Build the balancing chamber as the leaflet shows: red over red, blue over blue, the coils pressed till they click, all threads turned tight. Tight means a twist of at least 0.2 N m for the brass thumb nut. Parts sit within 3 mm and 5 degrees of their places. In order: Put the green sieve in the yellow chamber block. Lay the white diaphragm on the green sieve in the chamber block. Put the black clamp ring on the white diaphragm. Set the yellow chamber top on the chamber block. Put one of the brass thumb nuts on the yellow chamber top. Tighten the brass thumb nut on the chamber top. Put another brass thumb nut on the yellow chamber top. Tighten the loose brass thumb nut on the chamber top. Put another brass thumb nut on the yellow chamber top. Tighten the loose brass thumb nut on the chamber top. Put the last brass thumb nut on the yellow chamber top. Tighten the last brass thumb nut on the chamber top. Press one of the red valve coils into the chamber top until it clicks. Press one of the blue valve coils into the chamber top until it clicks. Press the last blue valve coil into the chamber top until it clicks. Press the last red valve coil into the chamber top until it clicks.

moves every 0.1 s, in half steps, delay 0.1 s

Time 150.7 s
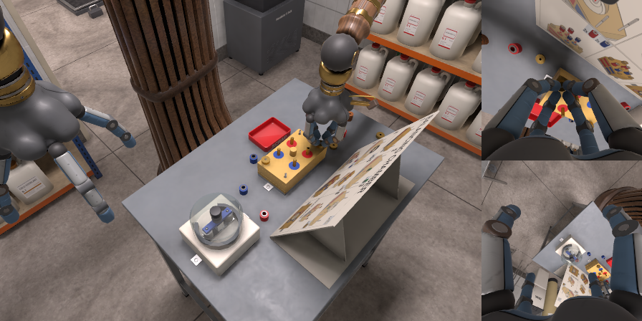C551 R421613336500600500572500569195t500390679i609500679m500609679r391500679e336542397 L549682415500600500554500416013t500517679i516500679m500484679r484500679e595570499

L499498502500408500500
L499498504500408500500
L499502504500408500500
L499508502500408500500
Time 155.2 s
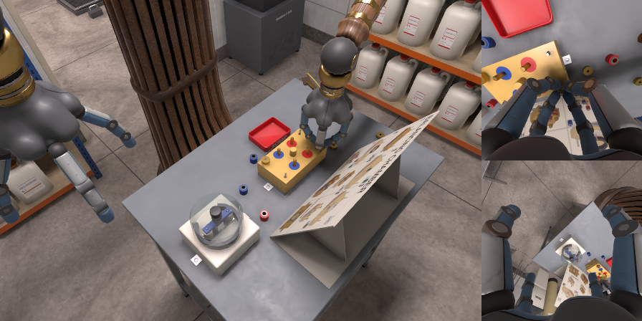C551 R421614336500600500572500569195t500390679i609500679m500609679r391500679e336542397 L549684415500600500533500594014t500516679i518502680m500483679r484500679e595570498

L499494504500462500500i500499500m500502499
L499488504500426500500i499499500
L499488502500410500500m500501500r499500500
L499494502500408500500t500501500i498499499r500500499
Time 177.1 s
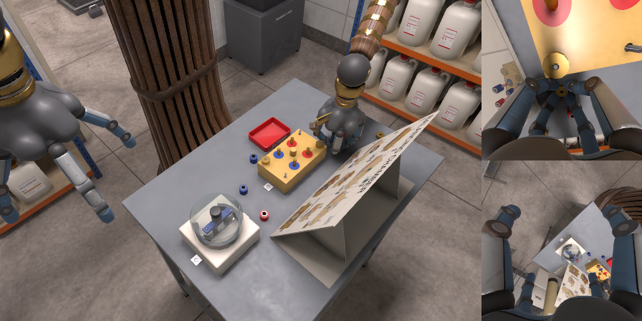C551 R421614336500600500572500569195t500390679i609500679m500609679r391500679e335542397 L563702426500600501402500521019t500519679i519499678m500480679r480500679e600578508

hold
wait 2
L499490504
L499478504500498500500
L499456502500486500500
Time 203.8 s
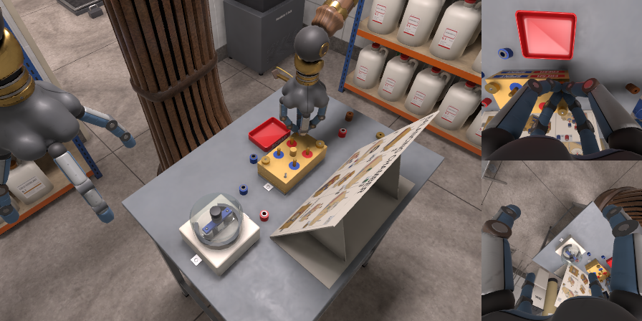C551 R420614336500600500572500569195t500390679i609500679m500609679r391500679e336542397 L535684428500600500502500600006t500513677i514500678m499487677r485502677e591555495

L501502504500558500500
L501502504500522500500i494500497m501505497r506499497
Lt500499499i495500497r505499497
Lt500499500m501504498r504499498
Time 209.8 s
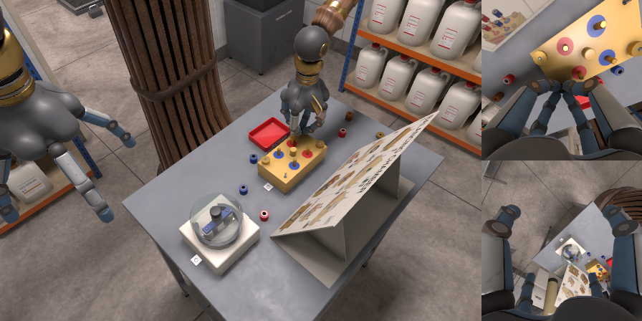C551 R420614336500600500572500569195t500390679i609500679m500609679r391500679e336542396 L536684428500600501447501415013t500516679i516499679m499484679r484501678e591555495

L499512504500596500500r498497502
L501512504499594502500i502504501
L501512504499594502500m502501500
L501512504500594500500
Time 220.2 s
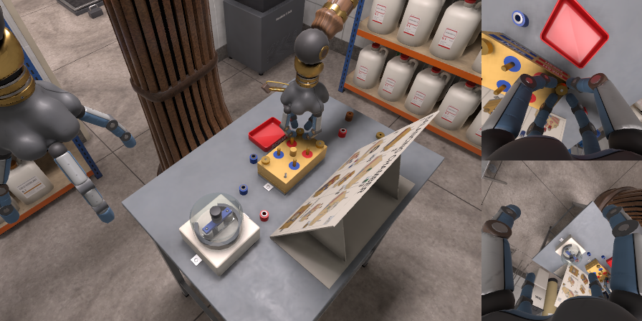C551 R421614336500600500572500569195t500390679i609500679m500609679r391500679e336542397 L536686428500600500447500585032t500526679i526500679m500474679r474500679e590554493

hold
Lt500498500i498500500m500503500r503500500
Lt500496500i496500500m500505500r505500500
Lt500495500i495500500r505500500
Lt500495500i495500500m500505500r505500500
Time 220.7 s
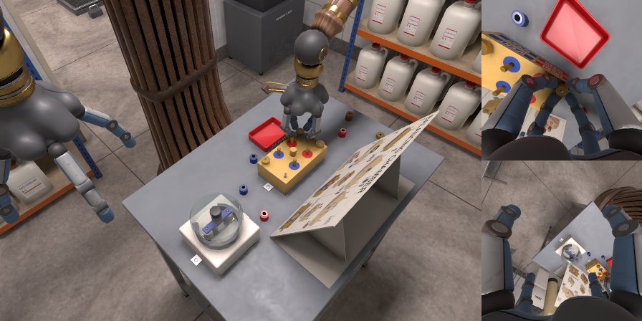C551 R421614336500600500572500569195t500390679i609500679m500609679r391500679e335542397 L536687428500600500446500584027t500523679i524500679m500477679r477500679e590554493

Lt500495500i495500500m500505500r505500500
Lt500501500i495500500m500505500r506500500
Lt500494497i491500496m500509495r510500495
Lt500481488i474500483m500527482r527500482
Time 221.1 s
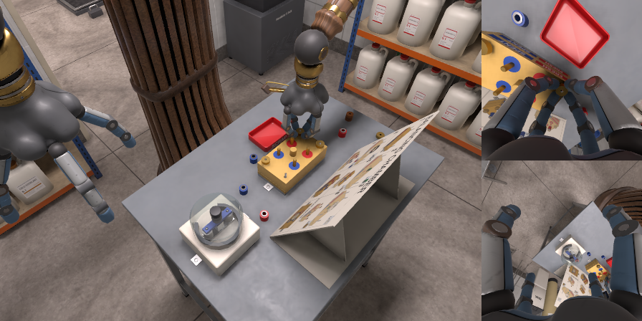C551 R421614336500600500572500569195t500390679i609500679m500609679r391500679e336542397 L536686428500600500446500584022t500522679i520500680m500480680r480500680e590554493

Lt500470479i459500467m500541467r541500466
Lt500468477i456500463m500544463r544500462
Li457500464m500543464r544499464
L499496504500508500500r543499464
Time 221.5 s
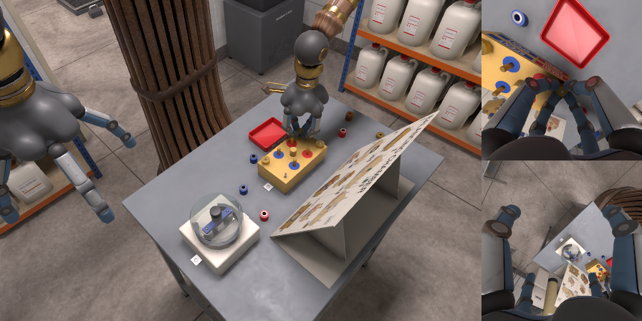C551 R421614336500600500572500569195t500390679i609500679m500609679r391500679e335542397 L536687428500600500446500584017t500519678i518500678m500482678r482501678e590555493

L499496504500514500500
L499496502500516500500
L499496502500516500500
L499496504498516499500
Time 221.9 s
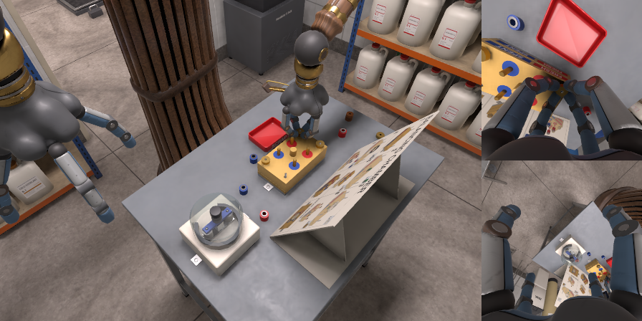C551 R421614336500600500572500569195t500390679i609500679m500609679r391500679e335542397 L536687428500600500453500588017t500519678i518499678m499482678r482501678e590555493

L501496504498516499500i458502466m502543465
L501496502500516500500
L501496502500516500500
L501496502500518500500
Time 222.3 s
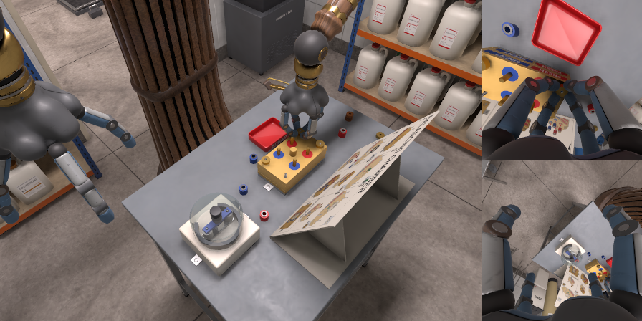C551 R420614336500600500572500569195t500390679i609500679m500609679r391500679e335542397 L535687428500600500465500594017t500519678i518499678m499482678r481501678e590555493

L501496502500518500500t500470479i458503466m503543465r544497464
L501496502500516500500
L501496502500516500500
L501496504500516500500i458504466r544496464
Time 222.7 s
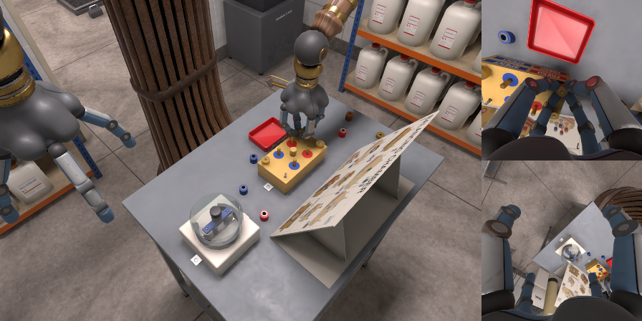C551 R421614336500600500572500569195t500390679i609500679m500609679r391500679e335542397 L536687428500600500477500597017t500519678i518499678m498482678r482502678e590555493

L501496502500516500500
L501496502500512500500i458505465m505543464
hold
Li458507465m507543464r544494463
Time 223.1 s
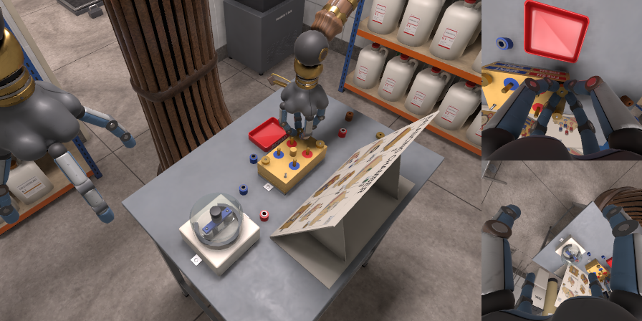C551 R420614336500600500572500569195t500390679i609500679m500609679r391500679e335542397 L535687428500600500485500599017t500519678i518498678m497482678r481503678e590555493

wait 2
L501496502500510500500
L501496502500516500500i458508465m508543464r544493463
L501496502498518499500
L501496502498518499500
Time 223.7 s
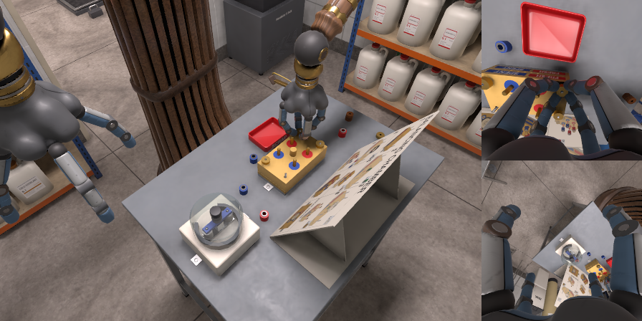C551 R421614336500600500572500569195t500390679i609500679m500609679r391500679e336542397 L535687428500600500491500600017t500519678i518498678m497482678r481503678e590555493

L501496502500518500500t499469478i458509465m509543464r544491463
L501496502500520500500
L501496502500520500500
L501496502500520500500t499469479i458511465m510543464r544490463
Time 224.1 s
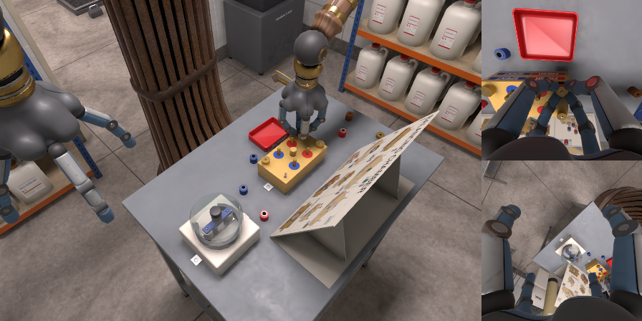C551 R421614336500600500572500569195t500390679i609500679m500609679r391500679e336542397 L535687428500600500503500600018t500519678i518498678m497482678r481503678e590555493

L501496502500520500500
L501496502500518500500
L501496502498518499500t499469478i458512465m511543464r544489463
L501496502498520499500t499469478
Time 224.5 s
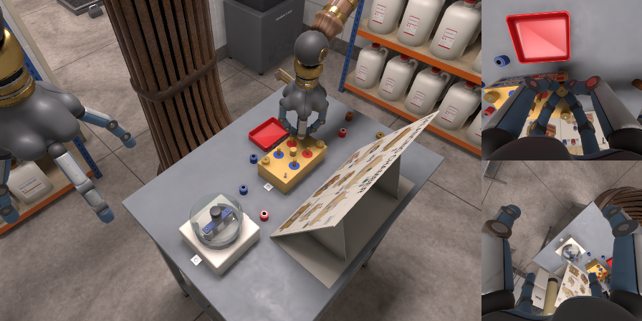C551 R421614336500600500572500569195t500390679i609500679m500609679r391500679e336542397 L535687428500600500514500599017t500519678i518499678m499482678r481502678e590555493

L501496502500520500500t499469478
L501496502500518500500t499469479i458511465
L501496502500512500500t499469479
Lt499469479r544490463
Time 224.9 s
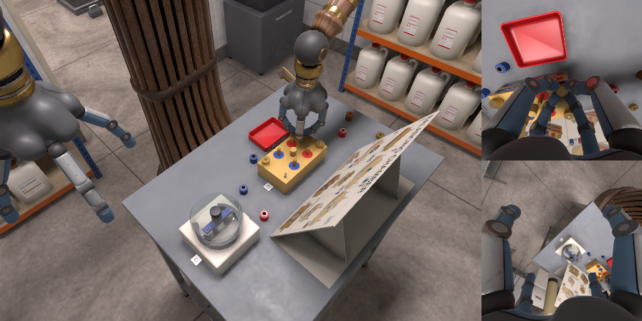C551 R421614336500600500572500569195t500390679i609500679m500609679r391500679e335542397 L536687428500600500525500597017t500519678i518499678m499482678r481501678e590555493

Lt499469478
Lt499469478
Lt499476485i464505474m503534476r536496474
Lt500492496i487504493m503513493r513497493
Lt500501500i501500500m501500500r500499500
Lt500501500m501499500r499499500
Lt500501499i501500499m501499499r499499499
Lt500501499i501501499m500499499r498499499
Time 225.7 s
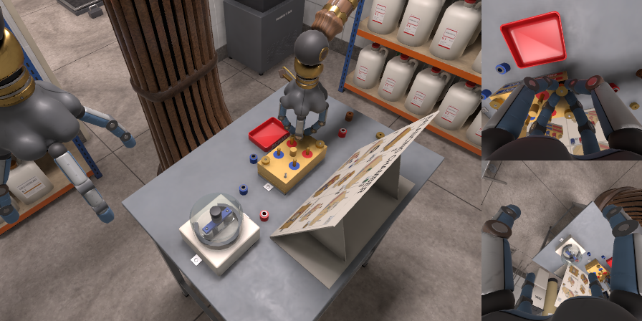C551 R420614336500600500572500569195t500390679i609500679m500609679r391500679e336542397 L536687428500600500526500597021t500521679i520499679m498480679r480502679e590555493

L499498504t500505499i505501499m500494499r493499499
Lt500507500i506502500m501492500r493499500
Lt500505501m501494501r495499501
Lt500502501
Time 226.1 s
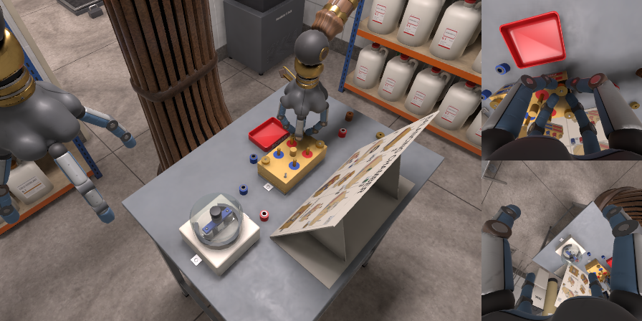C551 R421614336500600500572500569195t500390679i609500679m500609679r391500679e336542397 L536687428500600500527500596028t500525678i524499678m499477678r476501678e590555493

hold
L499492502t500499500
L501482502
L511466505500486500500
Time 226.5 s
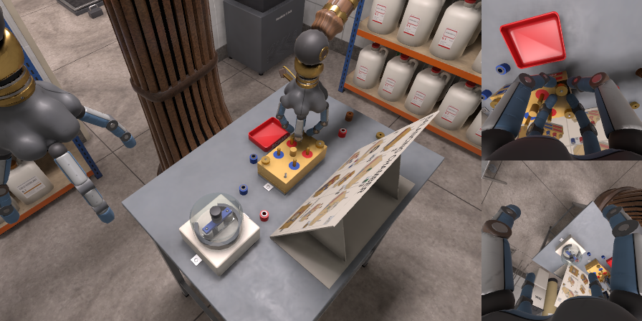C551 R421614336500600500572500569195t500390679i609500679m500609679r391500679e336542397 L536686428500600500527500596036t500528679i528500679m499472679r472500679e590555494

L529454506500466500500
L566458510500444500500e517466542
L598470513499428502500e526474557
L612480515498420501500e527486559
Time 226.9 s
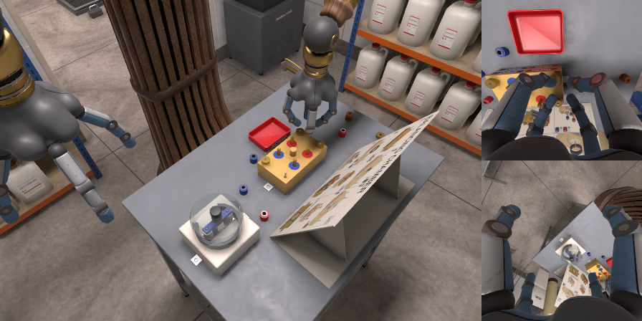C551 R420614336500600500572500569195t500390679i609500679m500609679r391500679e335542397 L543678429500600500502500600036t500527679i528500679m500472679r473500679e592548500

L616490516500418500500e538520566
L617496514500418500500e535530562
L614502515500418500500e524518548
L614508515501418498500
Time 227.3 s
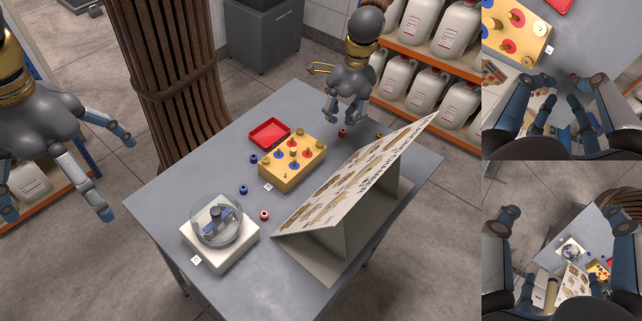C551 R421614336500600500572500569195t500390679i609500679m500609679r391500679e335542397 L566675432499600500449500586036t500527679i528500679m500472679r473500679e600549515

L612518515501418498500
L602538514499418498500
L590556513499422498500
L564564509498434499500
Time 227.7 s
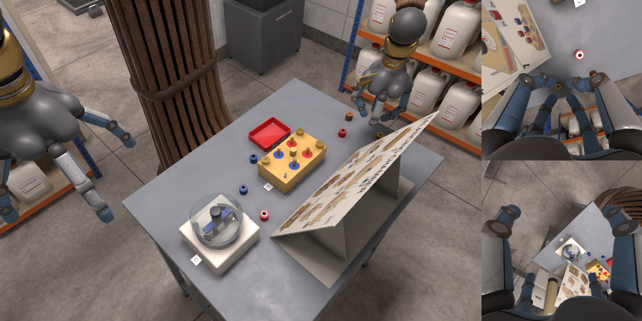C551 R420614336500600500572500569195t500390679i609500679m500609679r391500679e335542397 L594680434500600500405500530036t500527679i528500679m500472679r473500679e603553522

L534562505498448499500
L512548503499464498500
L501530504501478498500
L499512502501490498500
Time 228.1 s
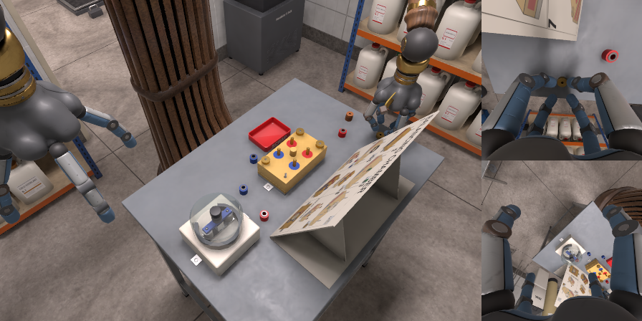C551 R421614336500600500572500569195t500390679i609500679m500609679r391500679e335542397 L603694436499600500401499489036t500527679i528500679m500472679r473500679e604562521

hold
hold
hold
hold
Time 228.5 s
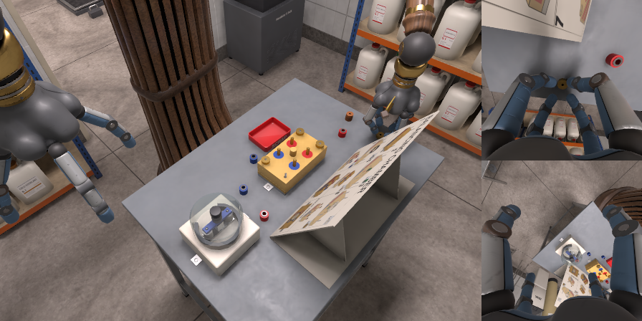C551 R421614336500600500572500569195t500390679i609500679m500609679r391500679e335542397 L603695435500600500401500484036t500527679i528500679m500472679r473500679e604563520

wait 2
L499510504
L498520506
L498526506
L499524504498500499500
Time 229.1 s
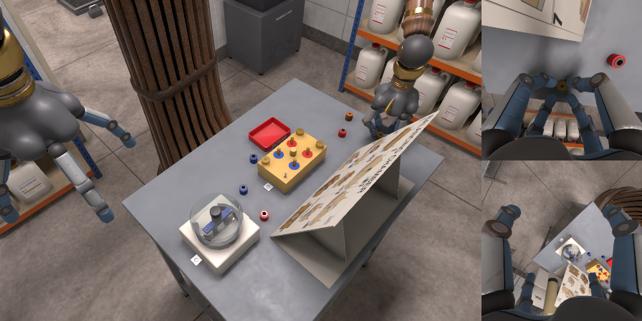C551 R420614336500600500572500569195t500390679i609500679m500609679r391500679e335542397 L603698436500600500401500484036t500527679i528500679m500472679r473500679e604565520

L498518501
L499510502
L499504502
hold
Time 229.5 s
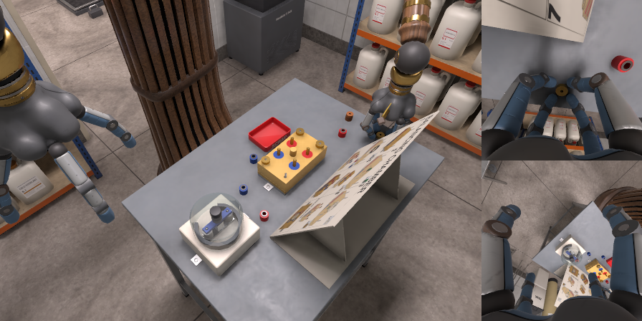C551 R421614336500600500572500569195t500390679i609500679m500609679r391500679e335542397 L603702436500600500401500484036t500527679i528500679m500472679r473500679e604568519

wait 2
Lt500496500i496500500m500505500r505500500
hold
Lt500496500i496500500m500505500r505500500
Lt500496500i495500500m500505500r505500500
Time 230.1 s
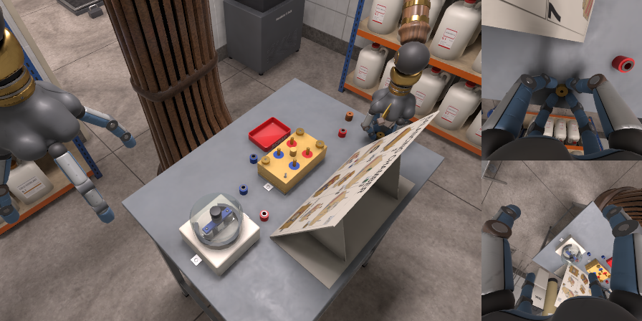C551 R421614336500600500572500569195t500390679i609500679m500609679r391500679e335542397 L603702436500600500401500484029t500524679i525500679m500476679r476500679e604568519

Lt500496500i495500500m500505500r505500500
Lt500496500i495500500m500505500r505500500
Lt500498500i495500500m500506500r503500500
Lt500498499i497500498m500504498r504500498
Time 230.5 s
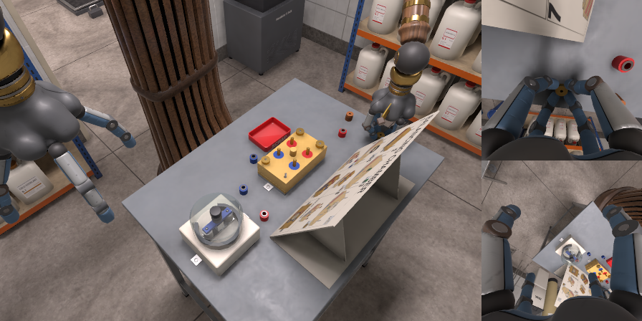C551 R421614336500600500572500569195t500390679i609500679m500609679r391500679e335542397 L603702436500600500401500484021t500521679i521500679m500480680r480500680e604568519

Lt500495497i493500495m500508495r508500495
Lt500492495i489500493m501512492r513500492
hold
Lm500511494r511500494
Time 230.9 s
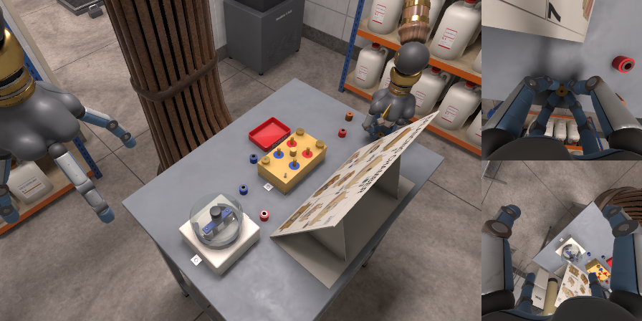C551 R421614336500600500572500569195t500390679i609500679m500609679r391500679e335542397 L603702436500600500401500484019t500520679i520500678m500481679r481500679e604568519

hold
hold
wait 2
L499494502
L499486504
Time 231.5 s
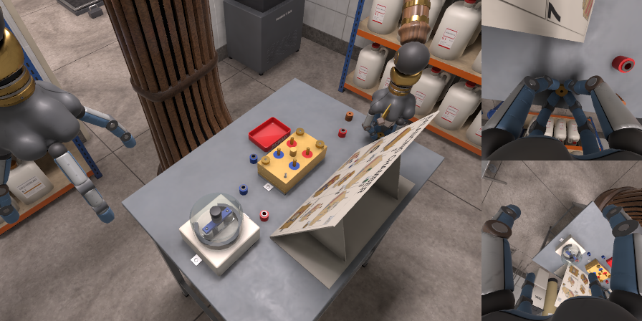C551 R421614336500600500572500569195t500390679i609500679m500609679r391500679e335542397 L603702436500600500401500484019t500520678i520501678m500481678r482500678e604568519

L499468504500492500500
L498444501500478500500e496462499
L487420494499464502500e492442498
L471400486500450500500
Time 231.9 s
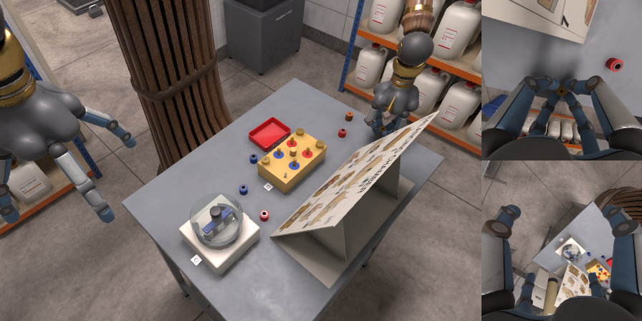C551 R421614336500600500572500569195t500390679i609500679m500609679r391500679e335542397 L603695436500600500403500476019t500520678i520501678m500481678r482500678e604562520

L449400475500440500500e486446490
L428416461500438500500e485468479
L412440451501438502500
L400462441501438502500
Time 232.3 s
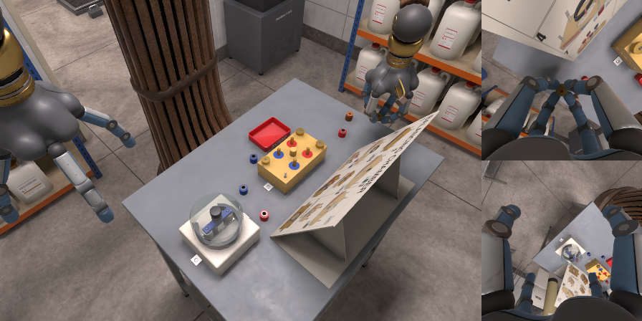C551 R420614336500600500572500569195t500390679i609500679m500609679r391500679e335542397 L592675430501600499422500438019t500520678i520501678m500481678r482500678e601548518

L394482440500438500500
L392492441500438500500e460504418
L392498441500438500500e465524424
L392500441500438500500
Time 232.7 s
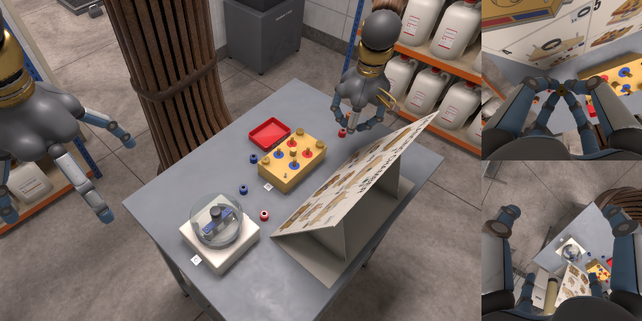C551 R420614335500600500572500569195t500390679i609500679m500609679r391500679e335542397 L566670414501600500465501406019t500520678i520501678m500481678r482500678e593545502

L392500441498438501500
L394498439498438499500
L394502441500438500500
L392508441500438500500
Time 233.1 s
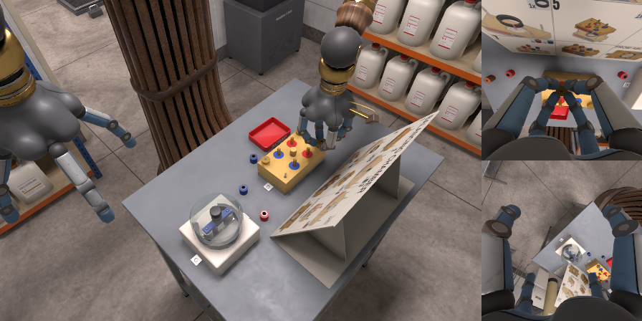C551 R421614336500600500572500569195t500390679i609500679m500609679r391500679e335542397 L545670402501600501507501400019t500520678i520501678m500481678r482500678e581547485

L404516448498444499500t500492496i489499495m499510495r510501495
L426522461498454499500
L451524474498466501500
L476524489498478501500
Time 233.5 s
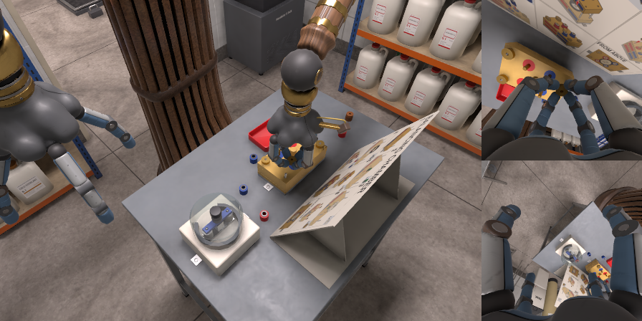C551 R420614335500600500572500569195t500390679i609500679m500609679r391500679e336542397 L524674390501600501547501412019t500520678i520500678m499481678r481501678e567550469

L492518498498488499500
hold
hold
hold
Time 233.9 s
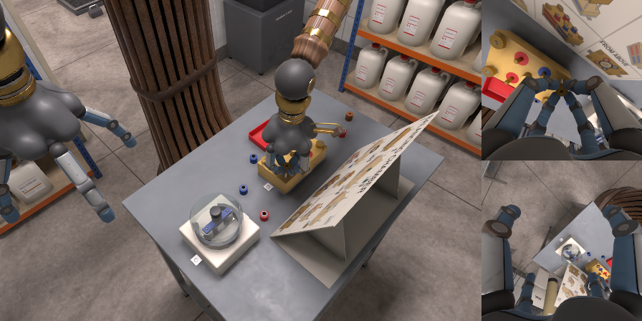C551 R421614336500600500572500569195t500390679i609500679m500609679r391500679e336541397 L521678387500600501557500418019t500520678i520500678m499481679r481501679e564553466

hold
hold
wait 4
Li489501494r511500494
hold
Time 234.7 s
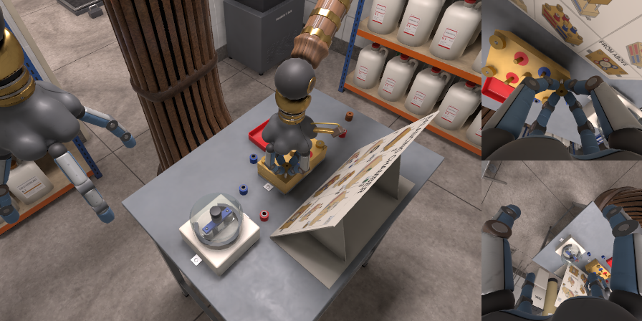C551 R421614336500600500572500569195t500390679i609500679m500609679r391500679e335542397 L521678387500600500557500418019t500520678i520500678m499481679r481501679e564553466

hold
L499500504
L499504504
L499508502
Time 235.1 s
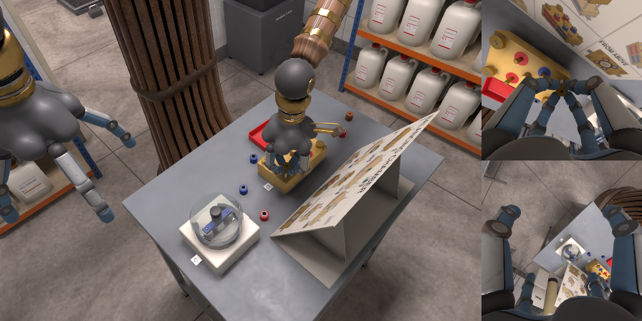C551 R421614336500600500572500569195t500390679i609500679m500609679r391500679e335542397 L521678387500600500557500418019t500520678i520500678m499481679r481501679e564553466

L499508502
L499508504
L499508504
L499508502
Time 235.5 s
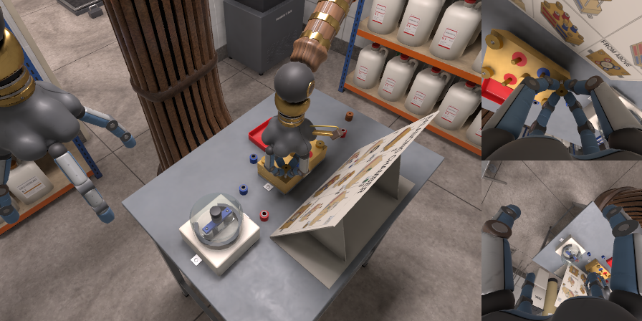C551 R421614336500600500572500569195t500390679i609500679m500609679r391500679e335542397 L521680387500600500557500418019t500520678i520500678m499481679r481501679e563554466

L501510502
L501510504
L501508504
L499508504
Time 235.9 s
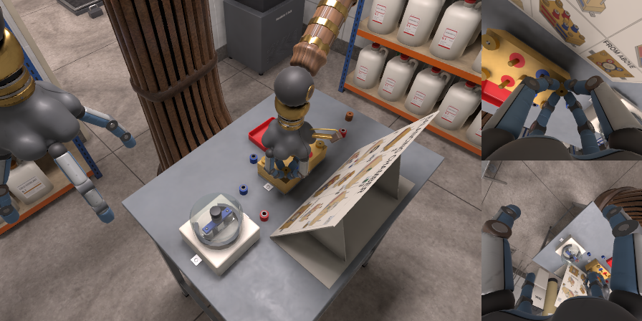C551 R421614336500600500572500569195t500390679i609500679m500609679r391500679e335542397 L521683387500600500557500418019t500520678i520500678m499481679r481501679e563556465

L499508502
L499508502
L501508504
L499506504500522500500e508534500
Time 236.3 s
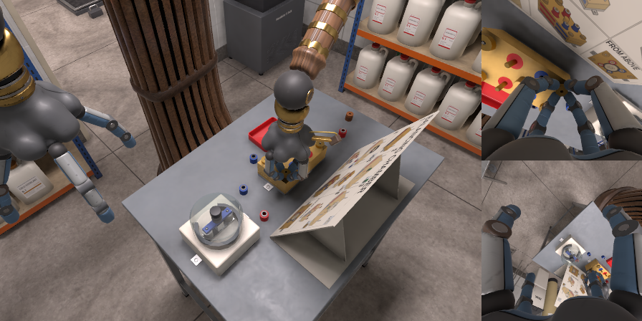C551 R421614336500600500572500569195t500390679i609500679m500609679r391500679e335542397 L521685387500600500557500418019t500520678i520500678m499481679r481501679e563558465

L499502504500562500500e533572515
L499500504500586500500e538584521
L499498502498592499500
L499498504498592499500
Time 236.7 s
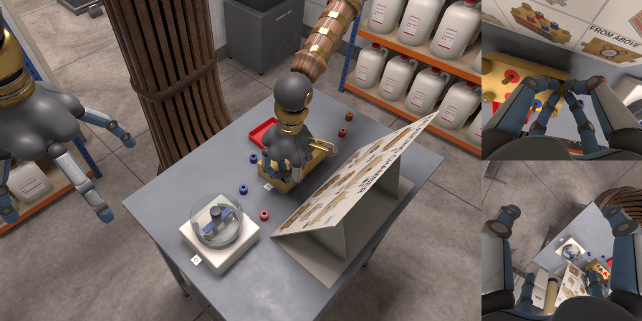C551 R421614336500600500572500569195t500390679i609500679m500609679r391500679e335541397 L521686388501600501520501402019t500520678i520500678m499481679r481501678e569569468

L497498503500568500500
L499498502500530500500
hold
hold
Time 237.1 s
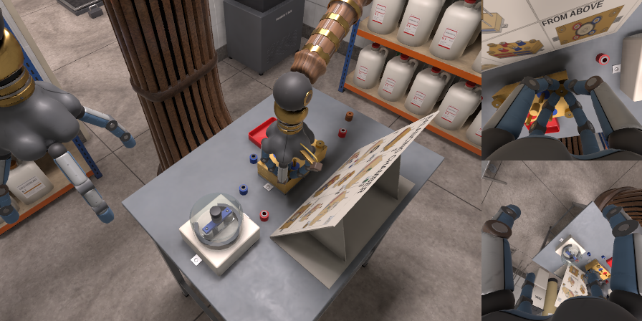C551 R420614336500600500572500569195t500390679i609500679m500609679r391500679e335541397 L521686388501600500472500404019t500520678i520500678m499481679r481501678e570571469

Lt500495497i493501496m501508496r508499496
Lt500498499i498500499m500502499r502500499
Lt500501500i501500500m500499500r499500500
Lt500501500i501500500m500499500r499500500
L499498504t500502500i502500500m500498500r498500500
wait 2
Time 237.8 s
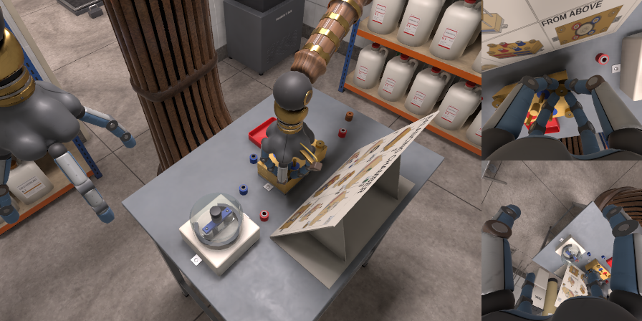C551 R421614336500600500572500569195t500390679i609500679m500609679r391500679e335541397 L521686388501600500472500404024t500522678i522500678m499478679r479500679e570571469

Lm500498500r498500500
L499496502t500501500
L499490502i501500500m501499500
L501482504
L501478504
L501480502499500502500
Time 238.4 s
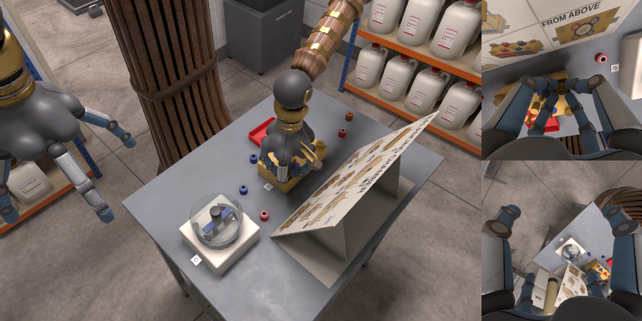C551 R421614336500600500572500569195t500390679i609500679m500609679r391500679e335541397 L521684388501600500472500404027t500523678i523500678m500477679r477500679e570570469

L501488502
hold
hold
L499498502500460500500t500498501i498500501m500504500r503500500
